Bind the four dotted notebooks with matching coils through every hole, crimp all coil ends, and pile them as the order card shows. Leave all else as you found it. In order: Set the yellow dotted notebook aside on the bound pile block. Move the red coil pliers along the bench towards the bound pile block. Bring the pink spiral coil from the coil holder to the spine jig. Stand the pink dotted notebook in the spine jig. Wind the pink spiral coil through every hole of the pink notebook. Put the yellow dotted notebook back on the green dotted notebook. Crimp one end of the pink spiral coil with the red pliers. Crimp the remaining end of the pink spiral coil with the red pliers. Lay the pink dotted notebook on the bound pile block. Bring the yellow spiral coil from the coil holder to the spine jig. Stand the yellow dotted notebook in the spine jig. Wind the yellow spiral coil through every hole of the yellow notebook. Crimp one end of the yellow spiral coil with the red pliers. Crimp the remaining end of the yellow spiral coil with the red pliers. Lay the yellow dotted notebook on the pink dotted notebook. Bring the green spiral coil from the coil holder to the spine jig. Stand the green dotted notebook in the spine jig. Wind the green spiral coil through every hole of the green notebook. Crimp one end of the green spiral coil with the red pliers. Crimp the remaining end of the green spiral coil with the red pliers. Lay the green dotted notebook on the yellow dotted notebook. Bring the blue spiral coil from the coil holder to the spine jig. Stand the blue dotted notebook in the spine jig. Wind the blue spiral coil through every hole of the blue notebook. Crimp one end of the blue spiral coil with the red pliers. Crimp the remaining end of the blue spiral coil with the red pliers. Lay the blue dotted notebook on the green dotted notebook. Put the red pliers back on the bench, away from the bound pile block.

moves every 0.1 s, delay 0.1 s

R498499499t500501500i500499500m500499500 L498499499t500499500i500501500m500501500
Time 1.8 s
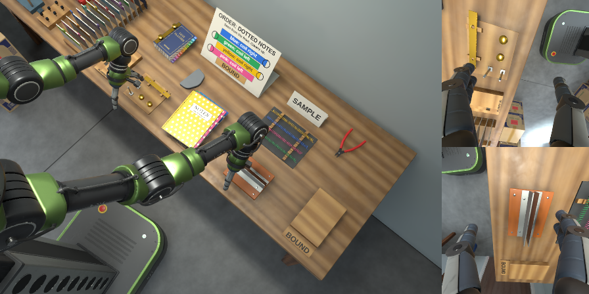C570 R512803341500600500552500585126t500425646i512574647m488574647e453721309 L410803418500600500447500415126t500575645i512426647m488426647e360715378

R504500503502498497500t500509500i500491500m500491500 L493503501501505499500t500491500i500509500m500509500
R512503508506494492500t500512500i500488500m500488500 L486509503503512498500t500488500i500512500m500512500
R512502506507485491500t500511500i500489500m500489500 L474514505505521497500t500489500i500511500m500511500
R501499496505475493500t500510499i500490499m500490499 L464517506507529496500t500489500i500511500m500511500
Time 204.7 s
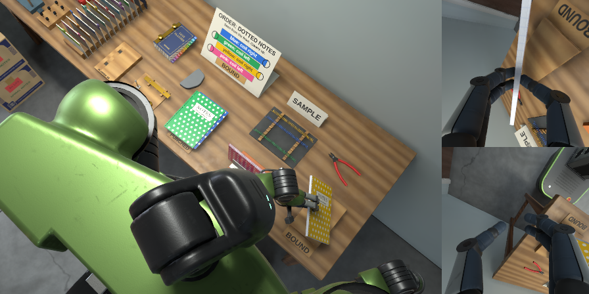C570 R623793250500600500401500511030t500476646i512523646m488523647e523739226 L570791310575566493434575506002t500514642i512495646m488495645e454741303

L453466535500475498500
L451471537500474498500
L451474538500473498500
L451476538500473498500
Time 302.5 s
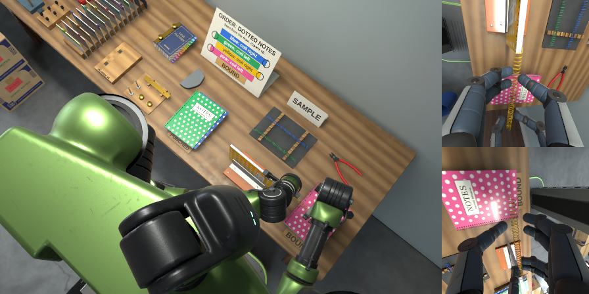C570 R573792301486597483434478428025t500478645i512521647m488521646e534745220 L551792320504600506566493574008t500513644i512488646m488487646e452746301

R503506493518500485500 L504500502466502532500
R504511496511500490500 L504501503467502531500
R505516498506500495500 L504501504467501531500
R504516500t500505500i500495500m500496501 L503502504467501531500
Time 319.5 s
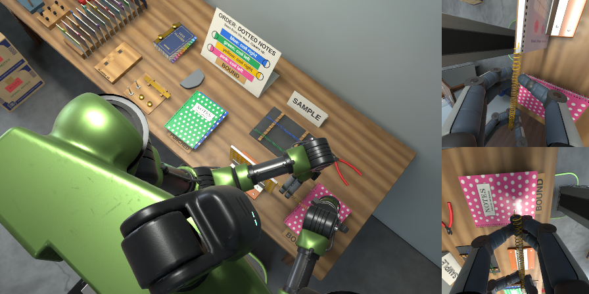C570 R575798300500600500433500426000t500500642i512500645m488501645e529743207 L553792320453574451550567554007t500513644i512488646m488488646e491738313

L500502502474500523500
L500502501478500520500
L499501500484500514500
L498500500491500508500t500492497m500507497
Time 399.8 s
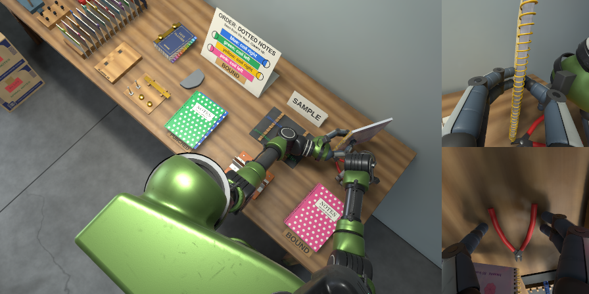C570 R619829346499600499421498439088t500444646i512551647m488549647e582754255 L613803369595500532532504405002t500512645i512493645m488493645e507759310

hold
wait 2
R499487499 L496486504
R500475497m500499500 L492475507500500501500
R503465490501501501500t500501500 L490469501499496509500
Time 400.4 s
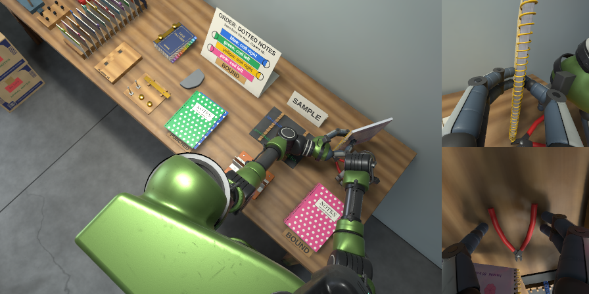C570 R619828346498600498421498439088t500445646i512551647m488549647e582754254 L613801370595500532532503405002t500512645i512493645m488493645e506760309

R506465479501503500500t500499500 L490471489498492517500
R511470465501506500500t500508500i500491500m500491500 L491476476497487524500
R515477451501508500500t500511500i500489500m500488500 L491478468496484528500
R519482442501509501500i500489500m500488500 L491481465496483530500
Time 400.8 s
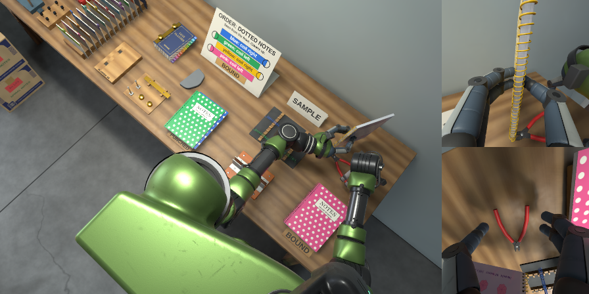C570 R621817339498600500418498442080t500448646i512547647m488545647e581759244 L610793367589520540539508408002t500512645i512493645m488493646e496764294

R521485438501510501500t500511500i500488500m500488500 L491482465495482531500
R520486438502510501500t500511500i500488500m500488500 L491484465495481531500
R519486438501510500500t500511500i500488500m500488500 L490486465495481531500
R519486437501510500500t500512500i500488500m500494500 L490488464496480531500
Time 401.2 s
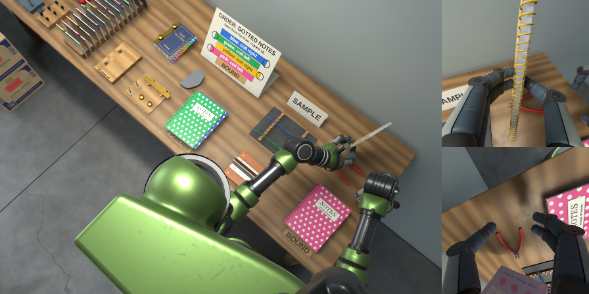C570 R628812319497600502412498452052t500462646i512533647m488531647e578764229 L607789355567552554552520417002t500512645i512493645m488493646e492765288

R519486437501510500500t500512500i500494500m500495500 L490490463496480531500
R518486436501510501500t500506500i500495500m500496500 L491493460496480532500
R518486436500510501500i500499500m500499500 L492497458496480532500
R518486436500510501500t500501499i500497499m500498499 L494501455497480532500
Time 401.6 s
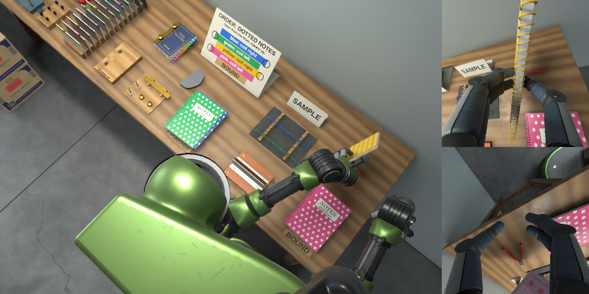C570 R635807298497600504407499462034t500473646i512524647m488524647e573765216 L603787343531572562559537428002t500512645i512493645m488493646e501764289

R517486437500510500500t500502500i500499500m500499500 L496506451497479532500
R517486437500511500500t500503500 L498510447498479532500
R516486437499511500500t500502500 L501515443499479531500
R516486437499512500500 L504519440501479530500
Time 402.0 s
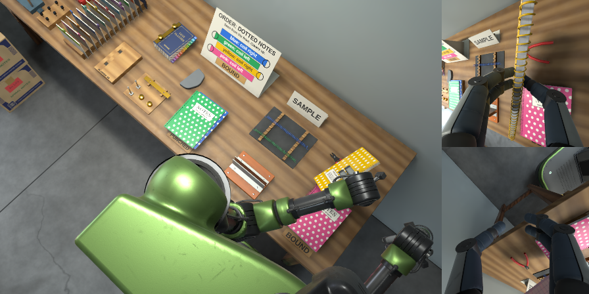C570 R641803277497600505404498474031t500475646i512523647m488523646e566766208 L601789327488578562557556441002t500512645i512493645m488493646e519759288

R515487437499512500500 L507523439502480528500
R514487437499512500500 L507523444503482524500
R513487436498512500500 L506520453502486519500
R512486437497513499500 L504514469502490512500
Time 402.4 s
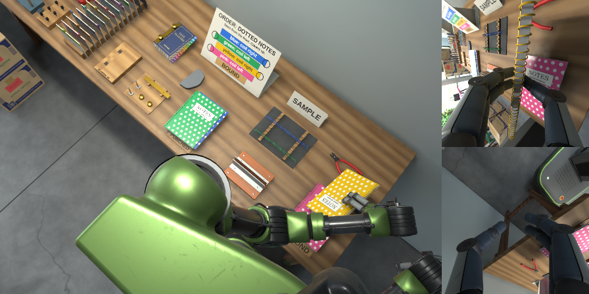C570 R647799255497600505401497487030t500476646i512523647m488523647e560765205 L603797307451566557548575455002t500512645i512493645m488493646e537750282

R511486437496515499500 L501507484
R508487444496515498500
R506489453496514498500
R503493468496510499500
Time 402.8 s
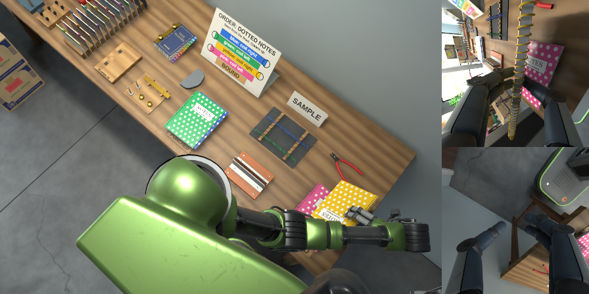C570 R651795235498600503400498504030t500476646i512523647m488523647e556765207 L604799301443561554545579459002t500512645i512493645m488493646e541747281

R501496482
hold
hold
hold
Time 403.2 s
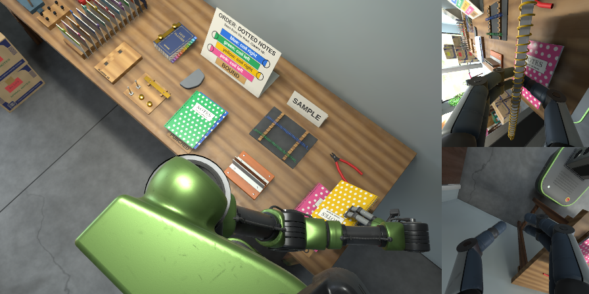C570 R652793229499600500401499511030t500476646i512523647m488523647e556765207 L604799301443562554545579458002t500512645i512493645m488493646e541747281

R498499501500500499500
hold
hold
hold
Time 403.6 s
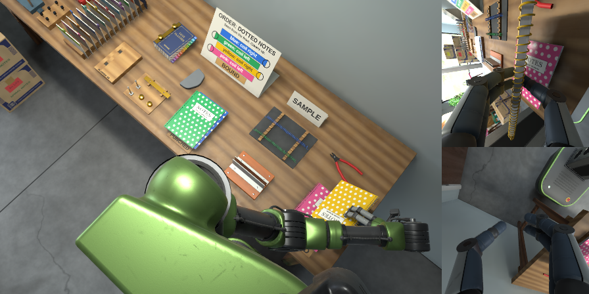C570 R652793229499600500401499511030t500476646i512523647m488523647e556765207 L604799301443562554545579458002t500512645i512493645m488493646e541747281

hold
hold
hold
R498499500 L498499501
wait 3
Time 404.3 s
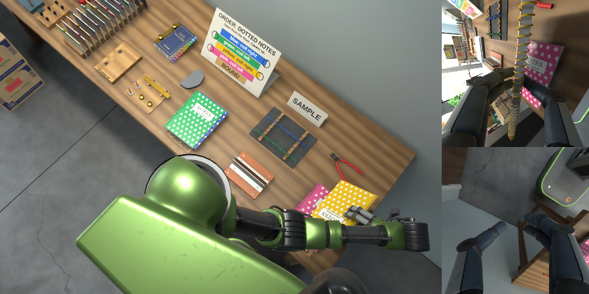C570 R652793229500600500401500511030t500476646i512523647m488523647e556765207 L604799302443562554545579458002t500512645i512493645m488493646e541747281

L492505495
L485511489500501501500
L478516484
L476518482
L480520482499500500500
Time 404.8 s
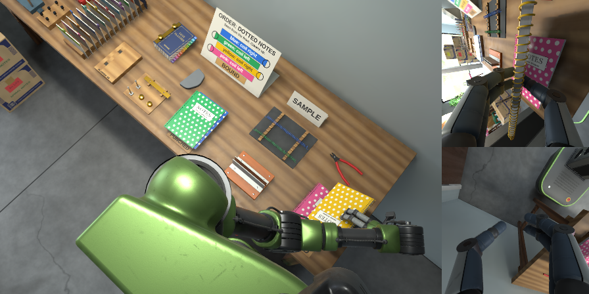C570 R652793229500600500401500511030t500476646i512523647m488523647e556765207 L599803298443561555544579458002t500512645i512493645m488493646e536751280

L486523483
L496526484
L503529486
L507529489
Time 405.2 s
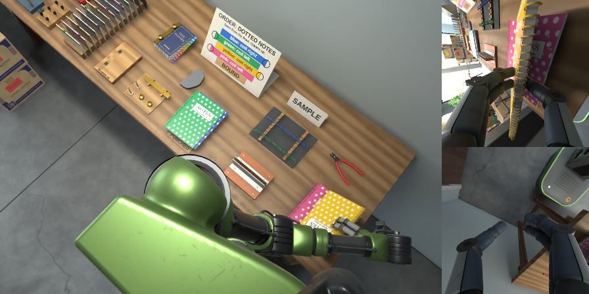C570 R652793229500600500401500511030t500476646i512523647m488523647e556765207 L596811292443561554544579457002t500513645i512493645m488493646e535751278

L506527492t500484493i500513494m500512495
L503519495t500493498i500504499m500504499
Lt500499499i500498501m500498501
Lt500500499i500497501m500497501
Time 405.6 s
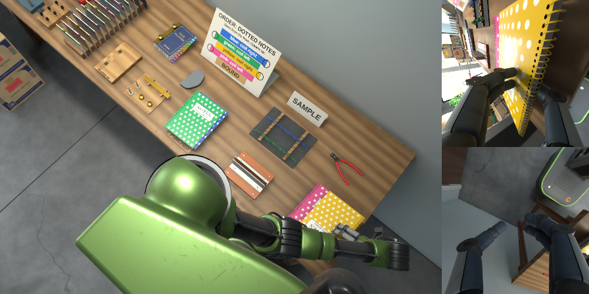C570 R652793229500600500401500511030t500476646i512523647m488523647e556765207 L598819290442560555543580458006t500516646i512493645m488493645e540748276

Lt500501498i500497500m500497500
Lt500502499i500496500m500496500
Lt500505499i500491500m500491500
Lt500505500i500491501m500490501
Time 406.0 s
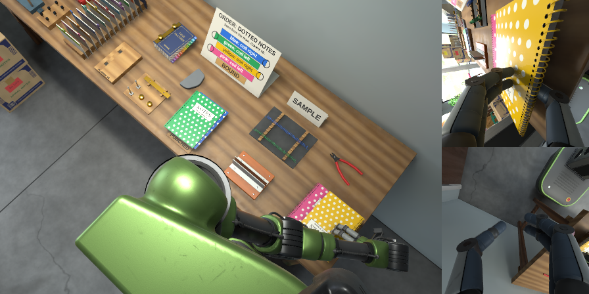C570 R652793229500600500401500511030t500476646i512523647m488523647e556765207 L598820290443561554544579457012t500518645i512489645m488488646e539748277

Lt500505500m500493501
Lt500503500i500497501m500497500
hold
hold
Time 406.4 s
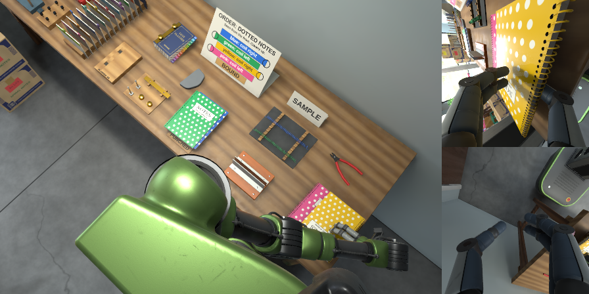C570 R652793229500600500401500511030t500476646i512523647m488523647e556765207 L598820290443562554544579457026t500524645i512481646m488481646e539749277

hold
L499501500498500497500t500499500i500498500m500498500
L499503501496500494500t500502500i500495500m500495500
L498503502493500492500
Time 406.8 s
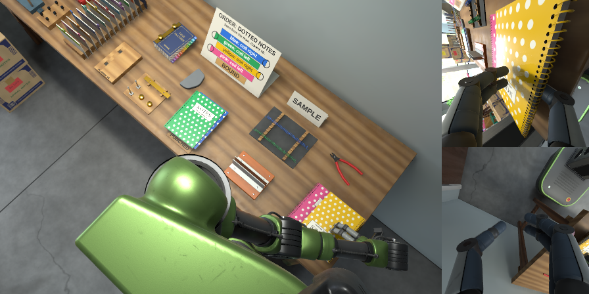C570 R652793229500600500401500511030t500476646i512523647m488523647e556765207 L598820290444564553546577456028t500524645i512479646m488479646e538750277

L497502503491501490500t500505500i500494500m500494500
L495502503490501489500t500505500
L494503504489500488500t500506500i500495500m500495500
L494503505489500489500t500506500i500495500m500495500
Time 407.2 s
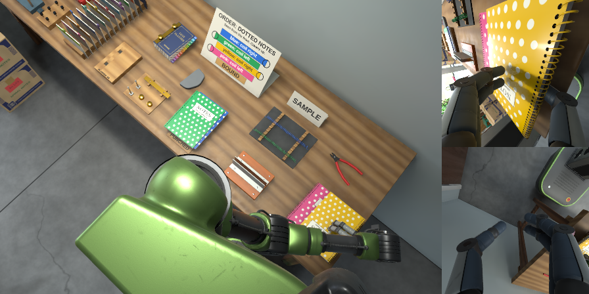C570 R652793229500600500401500511030t500476646i512523647m488523647e556765207 L597822291453575546554566448040t500530645i512473646m488473646e529755280

L494504505489500489500t500506500i500495500m500495500
L494504505489500489500t500506500i500495500m500495500
L495504503490500490500
L501503498493500493500
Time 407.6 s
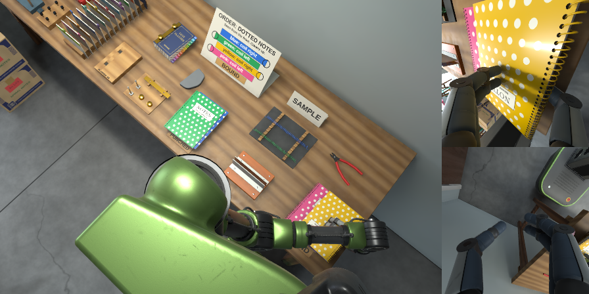C570 R652793229500600500401500511030t500476646i512523647m488523647e556765207 L596823292463586535562551440054t500538645i512467646m488467646e520759283

L508502491
L513501487t500498500
L516500484t500497500i500503500m500503500
L516499484t500496500
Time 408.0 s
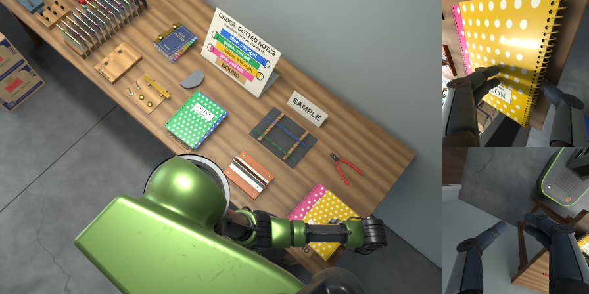C570 R652793229500600500401500511030t500476646i512523647m488523647e556765207 L600824289465588533563548439055t500538646i512466646m488466646e522758282

L515497485t500496500m500501500
L510491489
L506486493
L502487497
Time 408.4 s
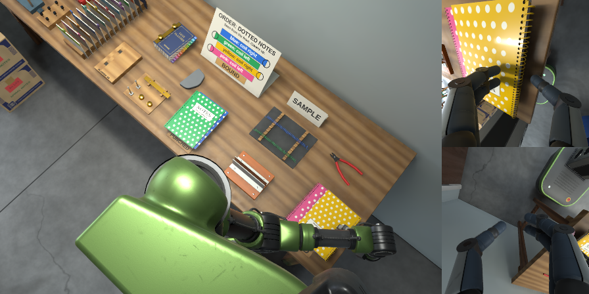C570 R652793229500600500401500511030t500476646i512523647m488523647e556765207 L604822284466588533563548439050t500534646i512467647m488467646e526756281

hold
hold
hold
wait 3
L494500502500500499500
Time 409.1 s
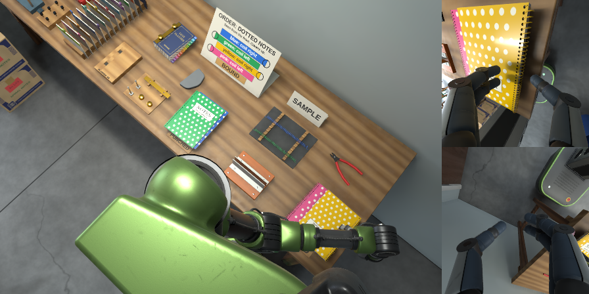C570 R652793229500600500401500511030t500476646i512523647m488523647e556765207 L605820284466588533563547439050t500534646i512467647m488467646e526756281

L489500504
L486499507
L486498509
L486498511
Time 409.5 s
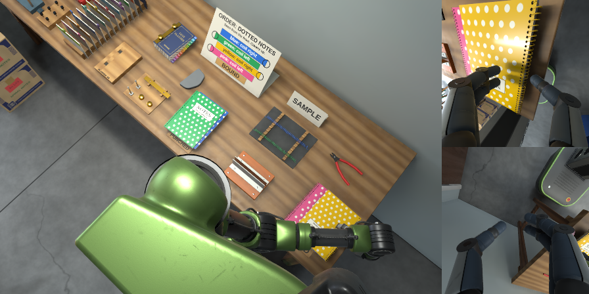C570 R652793229500600500401500511030t500476646i512523647m488523647e556765207 L601820286467588533564547439050t500534646i512467647m488467646e522758282

L486498512
L487498512
L488498512
L491499508500499500500
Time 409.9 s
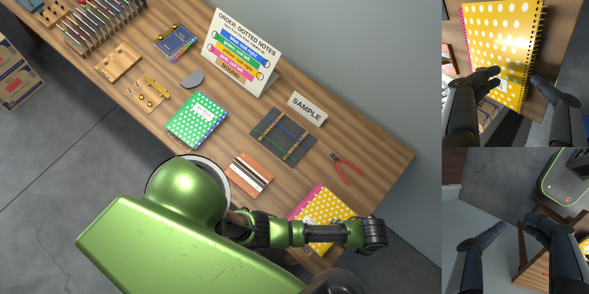C570 R652793229500600500401500511030t500476646i512523647m488523647e556765207 L597820290467588533564547439050t500535646i512467647m488467646e518760283

hold
hold
hold
L499499500
Lt500499500
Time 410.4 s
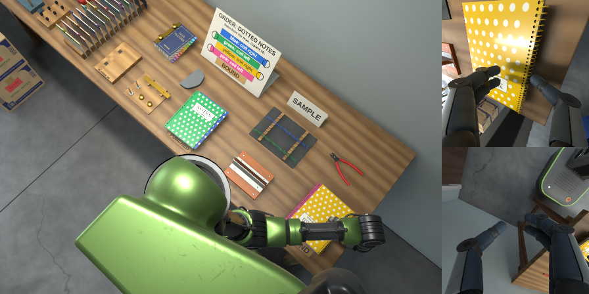C570 R652793229500600500401500511030t500476646i512523647m488523647e556765207 L596820291466588532564547439050t500534646i512467647m488467646e517760283

R497501508500498500500t500505500i500494500m500495500 L502493498
R493503521500496500500 L507481493
R490507538500492500500t500505500m500495500 L506469496501505499500i500505500m500508500
R487510551501489499500t500502500i500498500m500499500 L498462505502512499500t500501500m500510500
R485512560501487499500t500501500i500499500m500499500 L486467520503522499500i500505500m500505500
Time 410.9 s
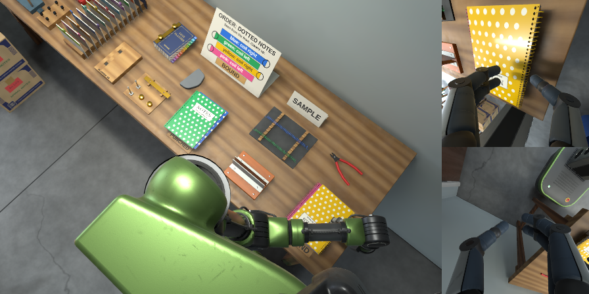C570 R650795237499600499400499505020t500481646i512518647m488518647e557765205 L598814290468588534563547438047t500534646i512469647m488470646e518760283

R483511565502486498500m500499500 L476479534504530500500i500505500m500505500
R482511566502485499500 L470491543505535501500i500505500
R482511566503485498500 L467499547506537503500t500497500i500501500m500501500
R482511566503485498500 L466503548506538504500t500489497i500506498m500506498
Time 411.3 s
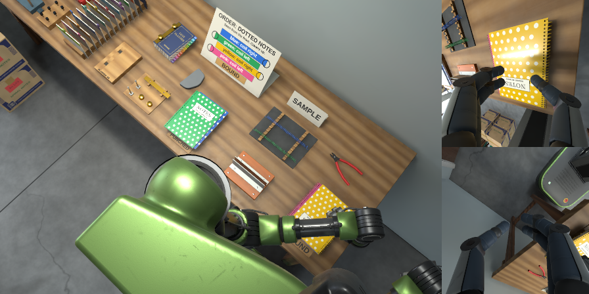C570 R645799258501600501401501489019t500481646i512517647m488518647e561765204 L591807301481587546539550423042t500535646i512475647m488477646e508763284

R482511566503485498500 L466505548507538506500t500493500i500502500m500501500
R482510566503485498500 L466507548506538507500
R482510565503485498500 L466508548506537509500t500498501m500498501
R481510565503485498500 L466508548506537510500t500496500i500503500m500503500
